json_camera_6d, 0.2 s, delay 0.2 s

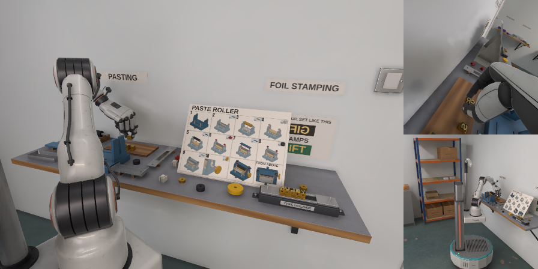R -367 0 1100, 8 87 49, 96 6 -26, 3, tips 22 49 176, 23 84 177, 10 64 89, -15 60 80, -31 59 72. Base. Camera 452, 2 -95 -33
{"arm": {"position": [-0.367, 0.000, 1.100], "rotation": [0.250, -0.496, 0.832, 0.965, 0.058, -0.256], "gripper": 0.003, "thumb": [0.022, 0.049, 0.176], "index": [0.023, 0.084, 0.177], "middle": [0.010, 0.064, 0.089], "ring": [-0.015, 0.060, 0.080], "little": [-0.031, 0.059, 0.072]}, "base": [0.000, 0.000, 0.000]}

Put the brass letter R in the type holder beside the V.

{"arm": {"position": [-0.283, -0.008, 1.029], "rotation": [0.238, -0.494, 0.836, 0.968, 0.049, -0.247], "gripper": 0.000, "thumb": [0.023, 0.062, 0.172], "index": [0.024, 0.072, 0.173], "middle": [0.010, 0.063, 0.090], "ring": [-0.015, 0.060, 0.079], "little": [-0.030, 0.059, 0.073]}, "base": [0.000, 0.000, 0.000]}
